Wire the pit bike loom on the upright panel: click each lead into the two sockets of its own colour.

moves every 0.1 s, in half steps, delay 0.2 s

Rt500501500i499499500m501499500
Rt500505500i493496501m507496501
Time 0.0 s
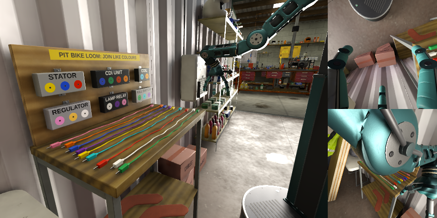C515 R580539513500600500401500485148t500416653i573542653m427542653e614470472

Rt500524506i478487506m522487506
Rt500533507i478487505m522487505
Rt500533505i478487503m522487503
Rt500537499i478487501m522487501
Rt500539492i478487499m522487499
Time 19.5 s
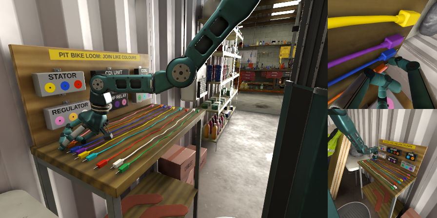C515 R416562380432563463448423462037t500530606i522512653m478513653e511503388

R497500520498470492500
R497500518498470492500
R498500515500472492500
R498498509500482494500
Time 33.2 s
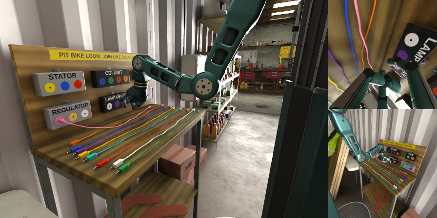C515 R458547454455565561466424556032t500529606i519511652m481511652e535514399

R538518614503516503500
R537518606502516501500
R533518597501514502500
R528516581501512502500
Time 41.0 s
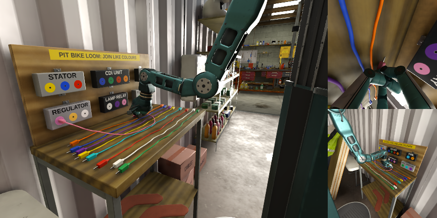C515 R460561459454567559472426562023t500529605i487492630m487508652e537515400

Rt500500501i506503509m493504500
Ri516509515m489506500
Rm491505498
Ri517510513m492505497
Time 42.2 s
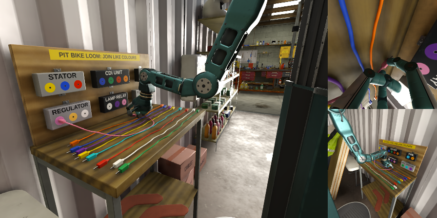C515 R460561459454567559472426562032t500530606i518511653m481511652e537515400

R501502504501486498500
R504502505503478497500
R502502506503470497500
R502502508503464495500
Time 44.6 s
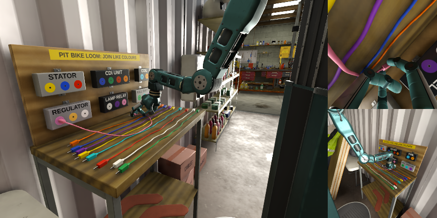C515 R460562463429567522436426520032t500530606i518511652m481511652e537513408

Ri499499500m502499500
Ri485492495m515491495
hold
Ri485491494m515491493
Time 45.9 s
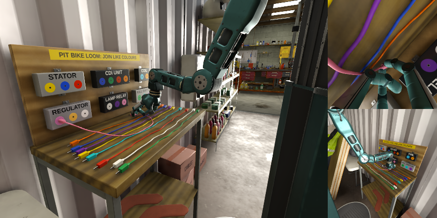C515 R460561463429567523436425520021t500530605i513507651m489506650e537513408

R519454486501512502500
R532450474501522504500
R526442461501526504500
R508438462501526504500
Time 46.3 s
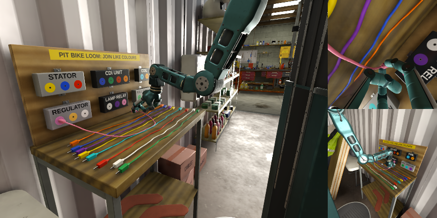C515 R464553460430566528439425524021t500530606i513508652m490506650e541515404

R478452482501518502500
R460476506500510500500
R459492516
R471500515
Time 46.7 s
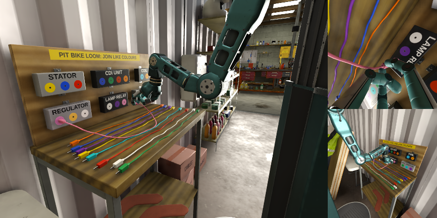C515 R461544457434565538444424532021t500530605i513508652m490506650e538515402

R486500508
R497498503501498502500
hold
R500500500
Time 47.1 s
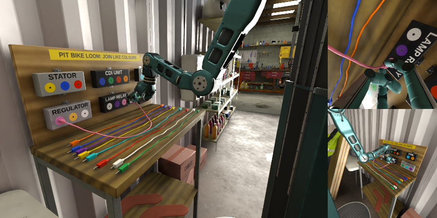C515 R457543459434565538444424532021t500530605i513508652m490506650e535513404

hold
R497502503500498500500
R495502504500494500500
R493502504
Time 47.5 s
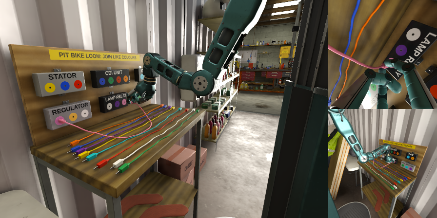C515 R457544459433564538444423531021t500530606i513508652m490506650e535513404

R491500505
R489500505
R489498505
R488500508
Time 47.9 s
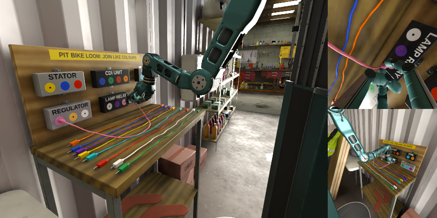C515 R455544460433564536443423530021t500530605i513508652m490506650e534512406

R484500509
R479500513
R475500514
R473500514
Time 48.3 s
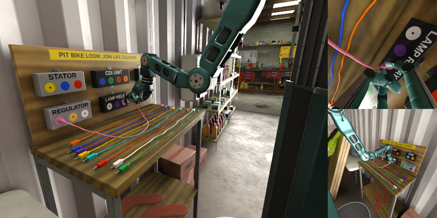C515 R453544461433565536443424530020t500530606i513508652m491505649e532511407

R472500517
R477502513
Rt500499499
R485500506501500502500
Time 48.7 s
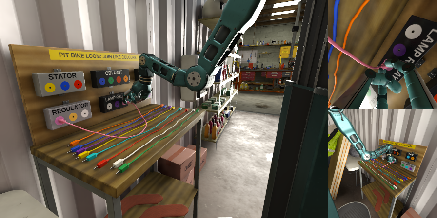C515 R452544462433565536443424531020t500530606i513508652m491505649e530510409

R493500504t500500501
R493500504
R493500504
hold
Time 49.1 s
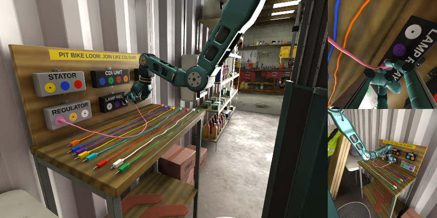C515 R452544462433565536443424530020t500529606i513508652m491505649e531510408

hold
Ri506503500m491505499
Rt500500499i509505500
Rt500500498i510506499
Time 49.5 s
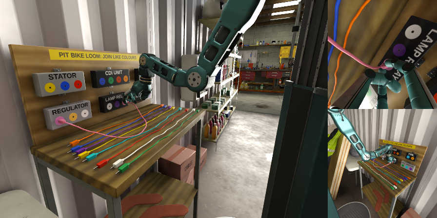C515 R452544462433565536443424530021t500529606i514508652m490506649e531510408

Ri507504500m490506500
Ri499500501m497502503
Rt500500501i496497501m500500503
Ri495497501m503498503
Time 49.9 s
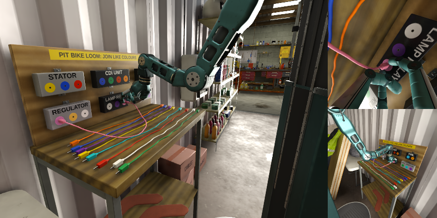C515 R451544463432564536443424530036t500530604i522513651m479512649e530510408

Rt500500502m503498502
hold
hold
hold
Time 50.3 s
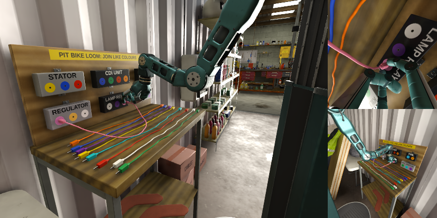C515 R451544463433564536443424530030t500530606i518510652m482510652e530510408

R514488490
R530476481
R555474473500504500500
R576482475501510502500
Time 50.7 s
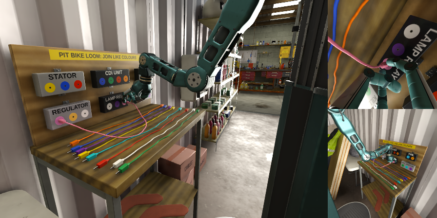C515 R454542461433564536443424530030t500530606i518510652m483510652e532511407

R585498498501526502500
R580510524500542500500
R567518543499550496500
R550520548496550495500
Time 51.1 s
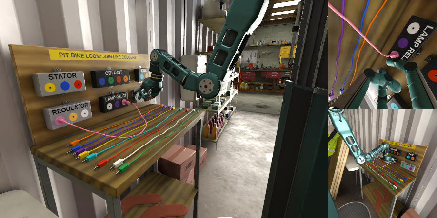C515 R470540460439564547450423539030t500530607i518510652m483510652e542516401

R536520550497550497500
R530518552498552499500
R526518553500552500500
R522518554500550500500
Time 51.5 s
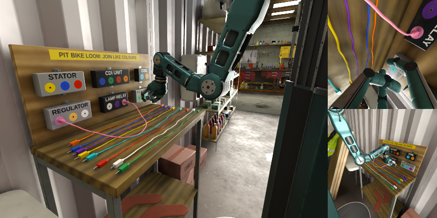C515 R480545471461566564466425557030t500530607i518510652m483510652e542516402

R518520555500550500500
R514520556500552500500
R513520557500550500500
R511520557498550501500
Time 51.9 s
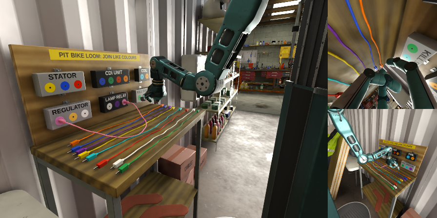C515 R485549482487566574489425565030t500530606i518510652m483510652e537513407

R510518555498548501500
R506516550500544500500
R504514541500536500500
R503512532500528500500
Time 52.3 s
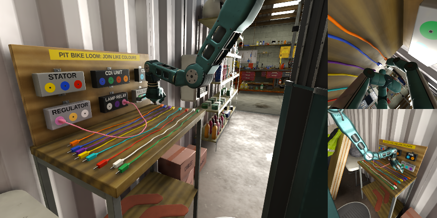C515 R488553494513567573512425566030t500529607i518510652m483510652e529506417

R503508524498520501500
R501506516498514501500
R500502508500508500500
hold
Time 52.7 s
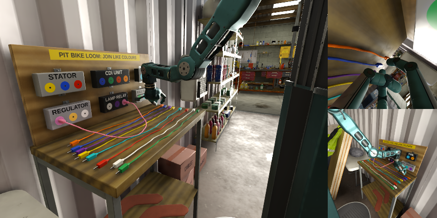C515 R489555499525567570522426563030t500530606i518510652m483510652e524500423

hold
hold
R497508503
R494514508501498502500
R495520510
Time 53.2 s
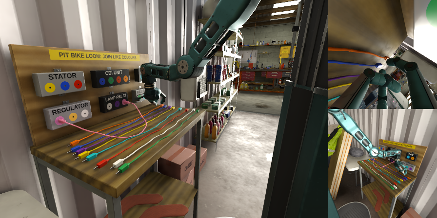C515 R489555500526567570523426563030t500530607i518510652m483510652e524499424

R496522507498498501500
R495520506
R497518503
R498514501
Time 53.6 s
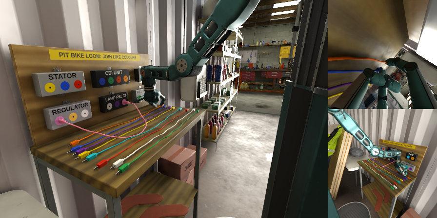C515 R488559502525567570523426563030t500530606i518510652m483510652e522497426

R501510502
R505504509
R509502516
R512500519
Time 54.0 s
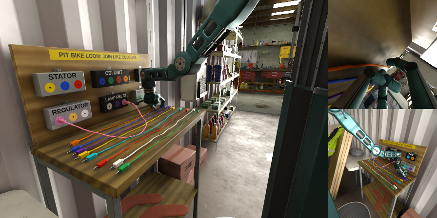C515 R488562502525567570523426563030t500530606i518510652m483510652e522496426

R511500522
R510502520
R510500520
R512500519
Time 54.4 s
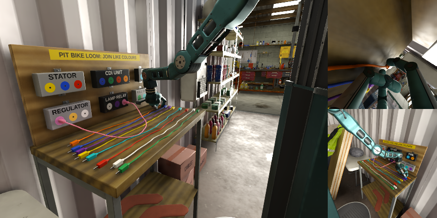C515 R490562506525567570523426563030t500530607i518510652m483510652e522494429

R510500520m500500501
R506500513
hold
hold
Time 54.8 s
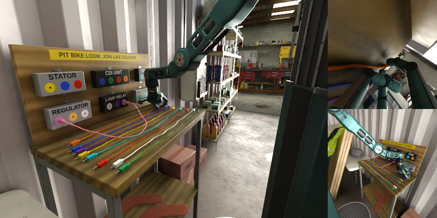C515 R492562510525567570523426563030t500530606i518510652m483510653e522492432

Rm500500499
Ri491495500m498501499
Ri484491494m506496500
Ri483490492m516491494
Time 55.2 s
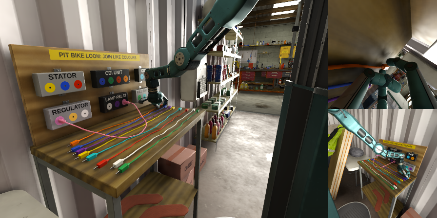C515 R492562510525567570523426563029t500529607i517510653m483510652e522492432

Ri483490489m516491493
Rm519489489
hold
hold
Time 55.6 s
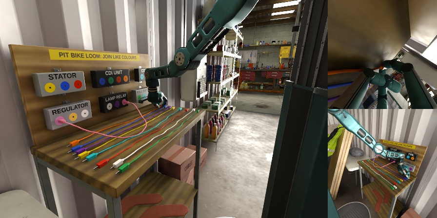C515 R492561510525567570523426563021t500530607i509505650m486508653e522492432

hold
Rt500500498
hold
Rt500500499
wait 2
R505494496
R510482493
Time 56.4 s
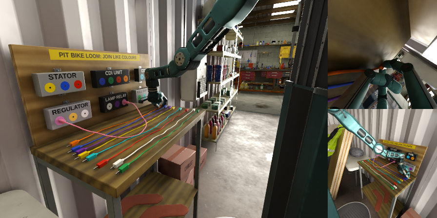C515 R492561510525567570523426563021t500530605i509505650m487508653e522492432

R514472492
R518470491
R518476491
R515482494
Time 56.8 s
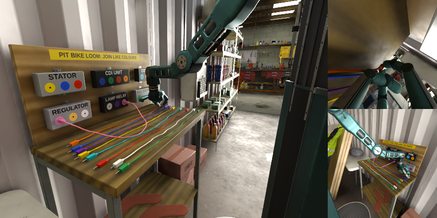C515 R494557509525568570523426564020t500529605i509505650m487508653e526497429

hold
R502498499
hold
hold
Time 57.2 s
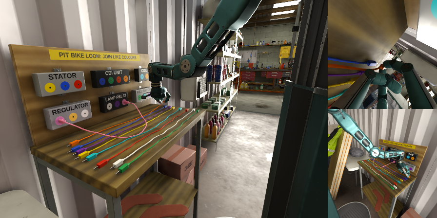C515 R497554508525567570523426563020t500530605i509505650m487508653e528499427

R499494498
R499482498e499484498
R500466500e500466500
R500450500e500456500
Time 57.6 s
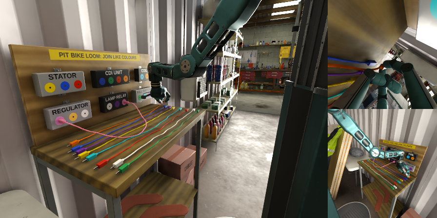C515 R497553508525567570523426563020t500530605i509505650m487508653e528498427

R500448500e500458500
R500454500e500460500
R500462500e500460500
R500468500e500460500
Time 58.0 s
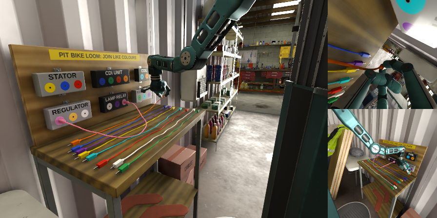C515 R497543508525567570523426563020t500530605i509505650m487508653e528490427

R500480500e500466500
hold
hold
hold
